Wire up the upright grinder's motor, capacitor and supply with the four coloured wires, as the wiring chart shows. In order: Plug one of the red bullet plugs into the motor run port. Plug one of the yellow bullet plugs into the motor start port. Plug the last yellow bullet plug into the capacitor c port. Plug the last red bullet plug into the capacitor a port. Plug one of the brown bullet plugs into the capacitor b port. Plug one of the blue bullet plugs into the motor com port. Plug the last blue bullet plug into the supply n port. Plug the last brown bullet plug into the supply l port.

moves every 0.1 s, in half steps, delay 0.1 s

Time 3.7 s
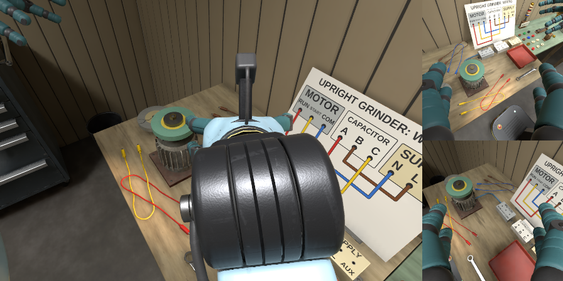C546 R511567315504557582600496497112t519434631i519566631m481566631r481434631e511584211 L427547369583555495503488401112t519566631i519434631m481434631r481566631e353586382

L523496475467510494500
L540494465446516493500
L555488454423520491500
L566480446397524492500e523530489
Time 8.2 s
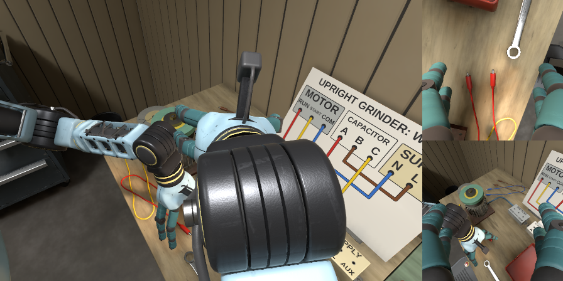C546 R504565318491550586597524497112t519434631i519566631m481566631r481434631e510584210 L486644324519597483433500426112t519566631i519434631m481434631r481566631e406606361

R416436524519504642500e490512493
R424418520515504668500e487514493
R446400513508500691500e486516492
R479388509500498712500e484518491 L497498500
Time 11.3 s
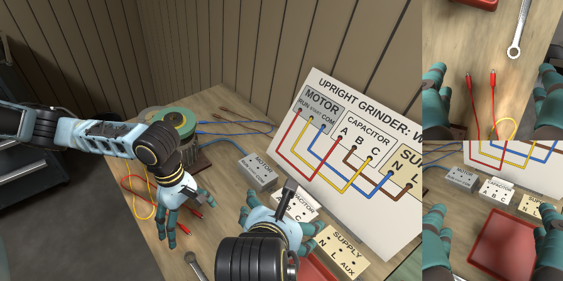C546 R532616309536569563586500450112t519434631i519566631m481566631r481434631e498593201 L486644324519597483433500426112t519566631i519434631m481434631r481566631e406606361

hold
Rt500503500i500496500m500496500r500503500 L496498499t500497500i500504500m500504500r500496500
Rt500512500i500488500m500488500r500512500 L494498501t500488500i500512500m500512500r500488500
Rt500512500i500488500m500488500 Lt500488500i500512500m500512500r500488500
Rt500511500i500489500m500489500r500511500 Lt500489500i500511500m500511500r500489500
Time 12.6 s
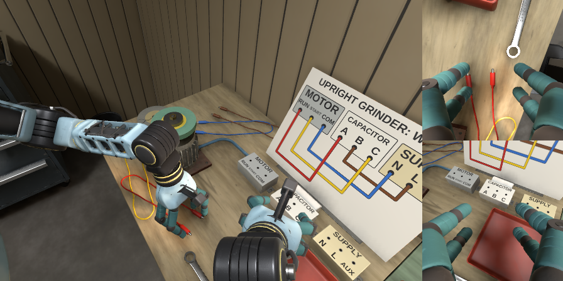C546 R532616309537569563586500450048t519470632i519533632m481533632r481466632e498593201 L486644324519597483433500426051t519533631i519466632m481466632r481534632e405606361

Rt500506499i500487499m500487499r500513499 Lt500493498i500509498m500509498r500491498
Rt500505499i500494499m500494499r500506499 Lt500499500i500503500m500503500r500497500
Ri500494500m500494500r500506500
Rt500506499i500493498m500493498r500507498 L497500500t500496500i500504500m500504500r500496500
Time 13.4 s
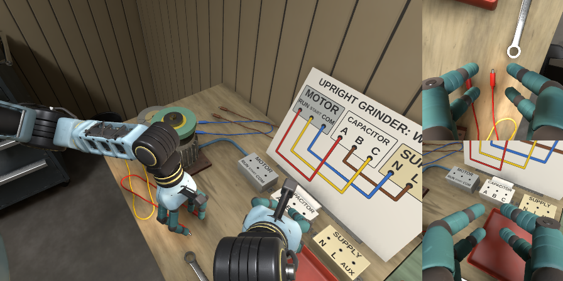C546 R532616309537569563586500450011t519486629i519513629m481513629r481487629e498593201 L486646324519597483433500426024t519521630i519481629m481481629r481519629e405607360

L500560497500498500500t500499502i500500502m500500502r500500502
Ri500503501 L500562497500498500500t500497499i500505499m500505499r500495499
L500556497t500485494i500522491m500522491r500478491
L500546497t500495499i500506499m500506499r500494499
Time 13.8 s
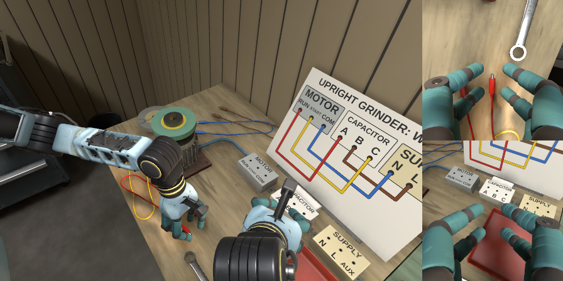C546 R532616309537569563586500450022t519481631i519519631m481519631r481482631e498593201 L486656324519597483434500425018t519518630i519484630m481484630r481516630e404609358

L500532497t500491497i500512495m500512495r500488495
L498522499t500507503i500488504m500489504r500511504
L498512499t500507503i500489504m500489504
R497498500 L497510500m500486505r500513505
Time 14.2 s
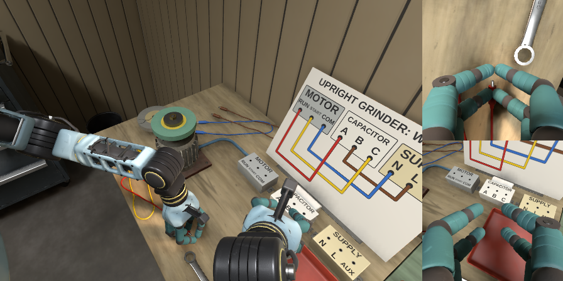C546 R532616309537569563586500450022t519481631i519519631m481519631r481481631e498593201 L487662323519597483434500425007t519513629i519490628m481491627r481510628e404610357

Lm500490504r500506502
Lr500505502
Lr500506502
Lm500491503r500506502
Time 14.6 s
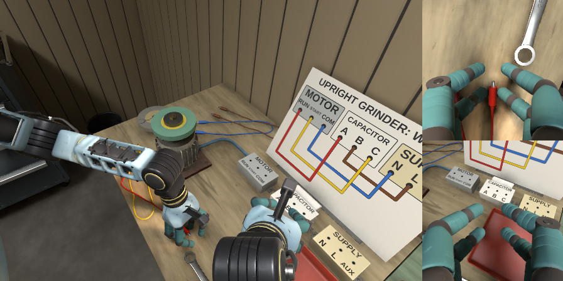C546 R532616309537569563586500450022t519481631i519519631m481519631r481481631e498593201 L487662323519597483434500425019t519518631i519483631m481485630r481515630e404610356

Lr500507502
L497502500m500490503
Lr500507502
Lm500490503r500507502
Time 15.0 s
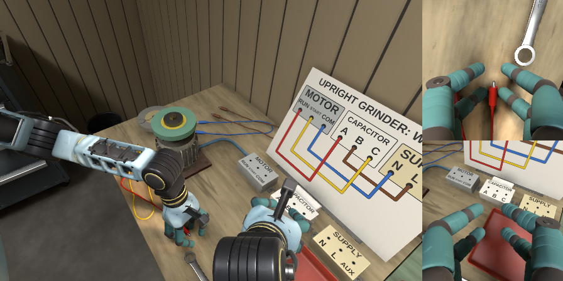C546 R532616309537569563586500450022t519481631i519519631m481519631r481481631e498593201 L487662323519597483434500425020t519518631i519482631m481484631r481517631e404610356

Lm500491502
Lm500491502r500505502
hold
Lr500504502
L499504502r500503501
L499502502m500495501
Lm500496501
L497500500r500502501
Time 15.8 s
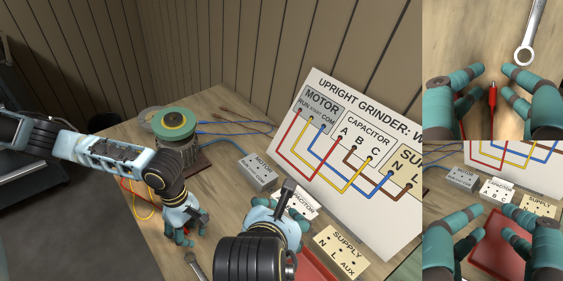C546 R532616309537569563586500450022t519481631i519519631m481519631r481481631e498593201 L487662323519597483434500425020t519518631i519482631m481479632r481520632e404610356

Lm500497501
Lm500498501
Lm500499501r500501500
Lm500500501
Lm500501500r500500499
Lm500502500r500498499
L497502500m500502499
L497504500m500503499
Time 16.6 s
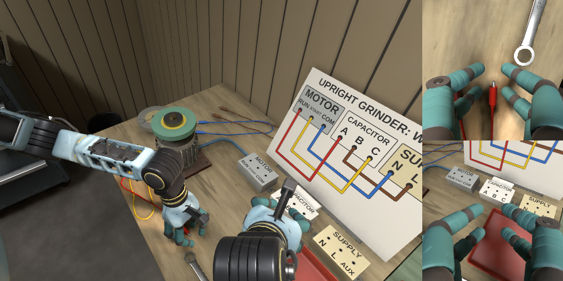C546 R532616309537569563586500450022t519481631i519519631m481519631r481481631e498593201 L487662323519597483434500425020t519518631i519482631m481479632r481519631e403610356

Lm500504499
Lr500499500
Lm500504499
Lm500505499
hold
Lt500495500i500505500m500506500r500495500
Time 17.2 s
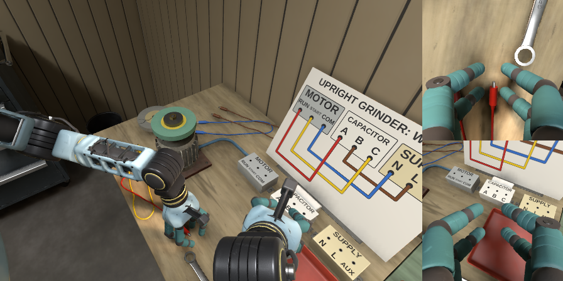C546 R532616309537569563586500450022t519481631i519519631m481519631r481481631e498593201 L487662323519597483434500425020t519518631i519482631m481482631r481518631e404610356

Lm500505500
Lt500494500i500505500m500505500
Lt500494500i500505500m500505500r500495500
Lt500495500i500505500m500505500r500495500
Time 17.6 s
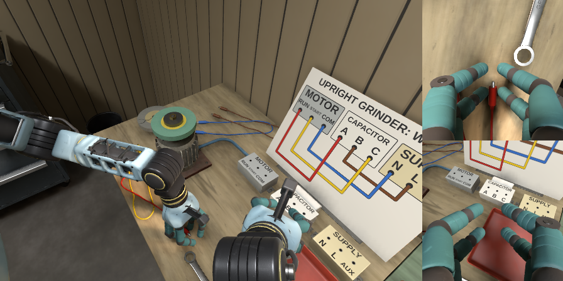C546 R532616309537569563586500450022t519481631i519519631m481519631r481481631e498593201 L487662323519597483434500425007t519511631i519488631m481488631r481514631e404610356

Lt500494500i500505500m500505500r500495500
Lt500495500i500505500m500499500r500499500
Li500505500m500499500
Lt500498498i500504498m500506498r500494498
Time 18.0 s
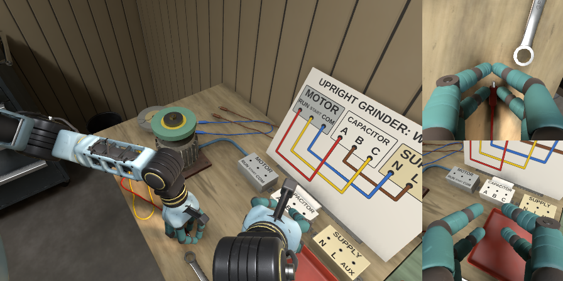C546 R532616309537569563586500450022t519481631i519519631m481519631r481481631e498593201 L487662323519597483434500425000t519506632i519492632m481489631r481514632e404610356

Lt500498498m500507498r500493498
hold
Lr500493498
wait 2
Rt500495500i500505500m500505500r500495500 L498500503
hold
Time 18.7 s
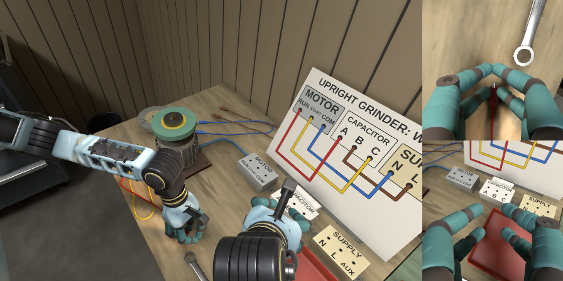C546 R532616309537569563586500450022t519481631i519519631m481519631r481481631e498593201 L487662323519597483434500425000t519506631i519493631m481490631r481513631e404610356

L498496503
hold
Ri500501500r500499500 L496492502
L496488502
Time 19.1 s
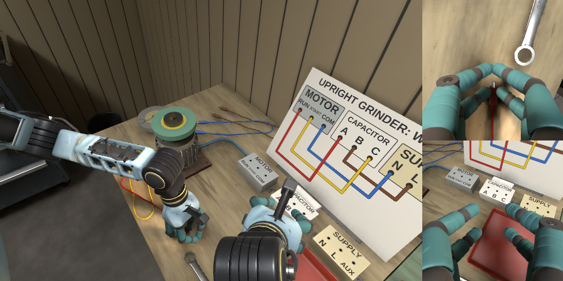C546 R532616309536569563586500450031t519476631i519523631m481524631r481477631e498593201 L487661323519597483434500424000t519506631i519493631m481490631r481513631e403610357

L494484501
L493480503
L492478504
L493474507
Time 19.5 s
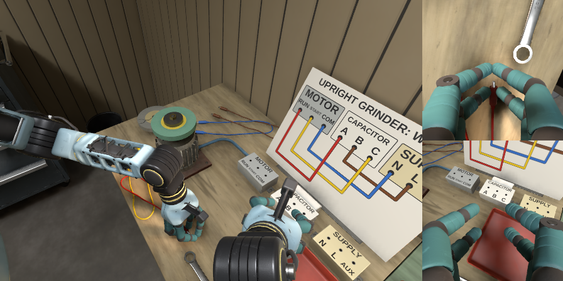C546 R532616309537569563586500450032t519476631i519524631m481524631r481476631e498593201 L486659324519597483434500424000t519506631i519493631m481490631r481513631e403609358

L491468506
L490462507
L489454509
L488444513500498500500e502486521
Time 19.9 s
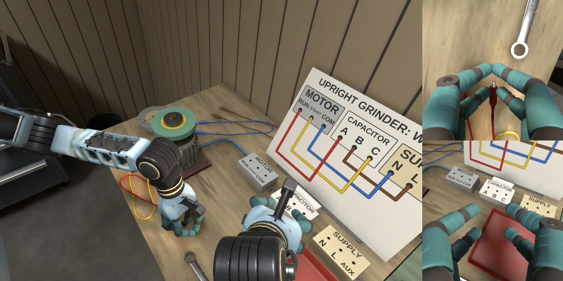C546 R532616309536569563586500450032t519476631i519524631m481524631r481476631e498593201 L485653325519597483434500424000t519506631i519493631m481490631r481513631e402609359

L495428521498486499500
L505416533497472498500
L526426546494448495500
R494500501500498497500 L545444554490430493500
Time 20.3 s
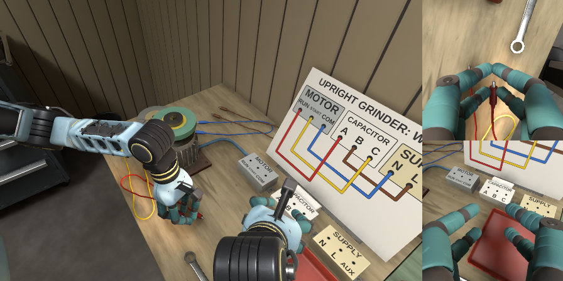C546 R532616309536569563586500450032t519476631i519524631m481524631r481476631e498593201 L485641329522596484442500418000t519506631i519493631m481490631r481513631e403606363

R483506507498490489500 L562470557488418489500
R465516514496478478500 L568488559485416487500
R442526525494464461500 L566500555485424487500
R423536531491452447500 L558506549487436488500
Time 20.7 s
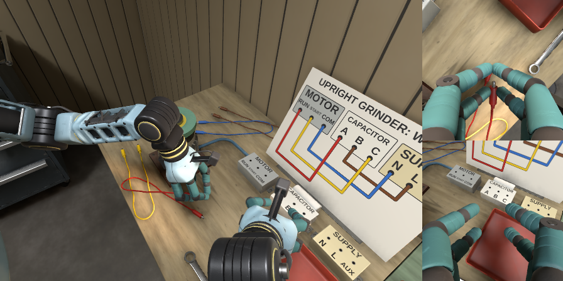C546 R529618310537567565590493456032t519476631i519524631m481524631r481476631e497594200 L496636339533594490484495401000t519506631i519493631m481490631r481513631e406607359

R414540534488444435500 L545506540490450490500
R408542535488440427500 L533506529491464491500
R408542535486440423500 L519504518
R409542533487442419500 L507502507
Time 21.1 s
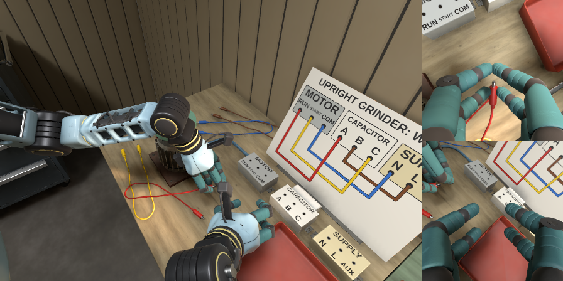C546 R515624316539557572589456487032t519476631i519524631m481524631r481476631e493597200 L504637345540591494512488401000t519506631i519493631m481490631r481513631e408607357

R411540535485444418500
R415540535485448415500e477532518 L497500500501498498500
R419540538486450413500
R423540538486454413500
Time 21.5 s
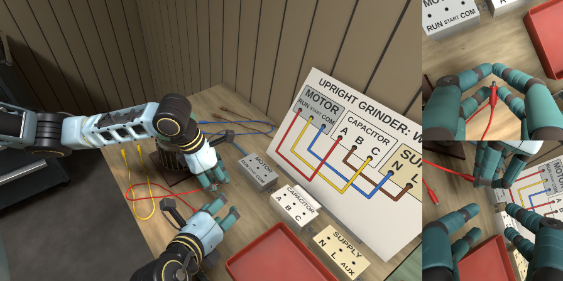C546 R501631323539545580557419517032t519476631i519524631m481524631r481476631e489603203 L505637346541591494514487402000t519506631i519493631m481490631r481513631e408607357

R430542543485458411500
R436540548487462412500
R453536552489468423500
R470530552490476439500
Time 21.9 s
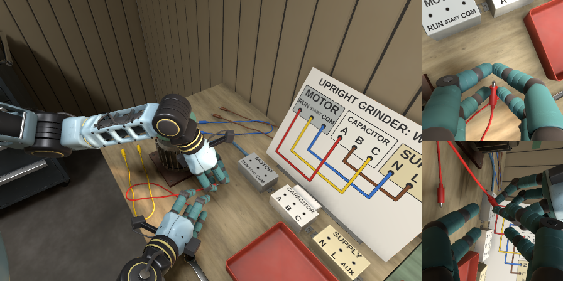C546 R489638330539531587504405532032t519476631i519524631m481524631r481476631e483610210 L505637346541591495514488402000t519506631i519493631m481490631r481513631e408607357

R491522550494486461500
R504516542e507514542
R507508527
hold
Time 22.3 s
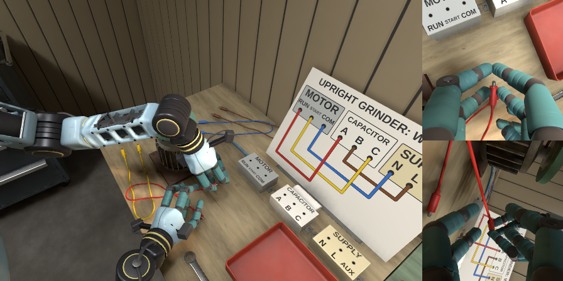C546 R488642339538525589480408534032t519476631i519524631m481524631r481476631e483613217 L505638346542591495514488402000t519506631i519493631m481490631r481513631e408607357

hold
hold
hold
hold
R500500500
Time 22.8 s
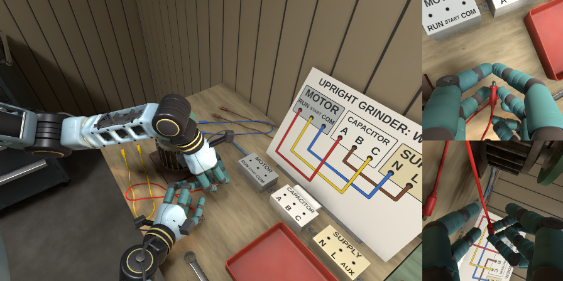C546 R488642340538525589480408535032t519476631i519524631m481524631r481476631e484613217 L505638346542591495514488402000t519506631i519493631m481490631r481513631e408607357

R501500498
hold
hold
hold
R501506508
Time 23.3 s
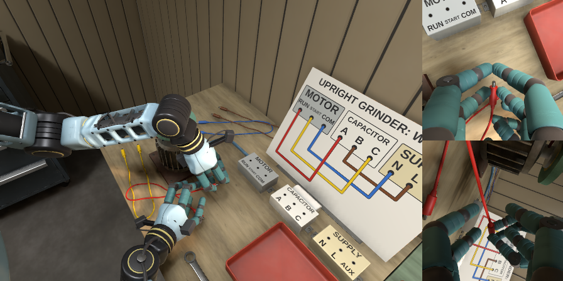C546 R489642339538525589480408535032t519476631i519524631m481524631r481476631e484613217 L505638346542591495514488402000t519506631i519493631m481490631r481513631e408607357

R506514519
R509514526
R509510526
R504504518
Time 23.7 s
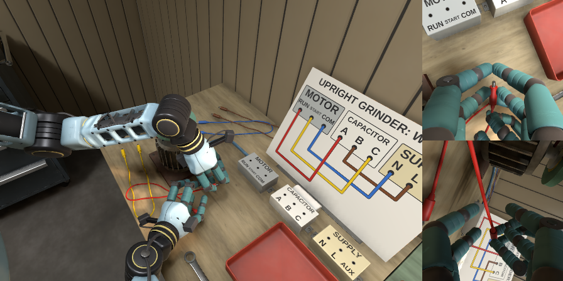C546 R490644343538525589480408535032t519476631i519524631m481524631r481476631e483614221 L505638346541591495514488402000t519506631i519493631m481490631r481513631e408607357

hold
hold
hold
Rm500491500r500508500
R498500499m500484495r500516495
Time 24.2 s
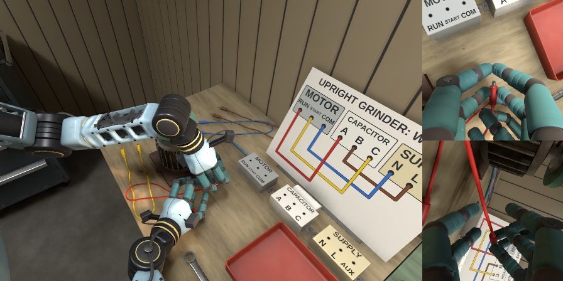C546 R490644344538525589480408535032t519476631i519524631m481522631r481478631e483615222 L505637346542591495514488402000t519506631i519493631m481490631r481513631e408607357

Rm500484495r500516495
Rm500484494r500516494
Rm500485493r500515493
Rm500485492r500515492 Lt500497499i500504499
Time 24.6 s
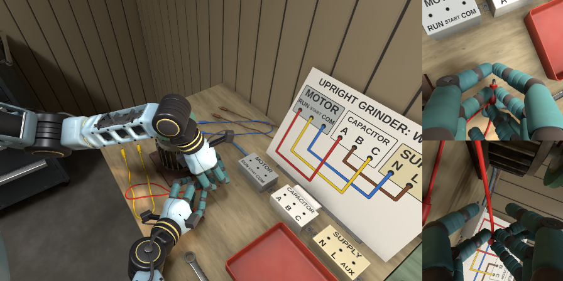C546 R490645344538525589480408535032t519476631i519524631m481508627r481491627e483615222 L505637346542591495514488402000t519506631i519493631m481494630r481508630e408607357

hold
hold
Li500504498
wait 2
Lt500500499i500502499m500500499r500500499
Lt500510501i500492501m500490501r500509501
Lt500520501i500481501m500480502r500518502
